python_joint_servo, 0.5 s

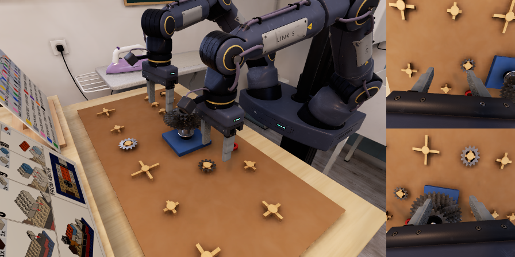R joints -11 52 11 52 -29 80 12, 627 -95 170, 8 2 -100, 21 -98 0, 75. L joints -18 49 -16 58 -8 77 9, 606 154 152, 0 0 -100, 0 -100 0, 67. Torso joints 508. Base. Camera 879 460 482, -46 -68 -56, -83 56 0
right.servo_j([-0.198, 0.904, 0.199, 0.905, -0.503, 1.391, 0.201])
right.gripper.move(0.075)
left.servo_j([-0.318, 0.854, -0.277, 1.004, -0.147, 1.352, 0.166])
left.gripper.move(0.067)
torso.move(0.508)
base.move(0.000, 0.000, 0.000)

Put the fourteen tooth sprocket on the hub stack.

right.servo_j([-0.074, 1.092, 0.200, 0.760, -0.538, 1.154, -0.007])
left.servo_j([-0.318, 0.853, -0.277, 1.005, -0.147, 1.352, 0.166])
